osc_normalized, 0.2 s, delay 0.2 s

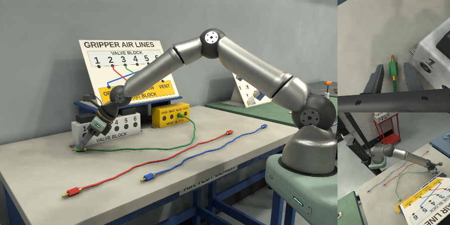R 737 -281 912, 64 -6 -77, -10 -100 0, 36. Base. Camera 594 714 1262, -17 -96 -24, -99 17 0

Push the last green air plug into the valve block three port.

[0.003, -0.002, -0.009, 0.000, 0.000, 0.000, 0.34, 0.000, 0.000, 0.000]
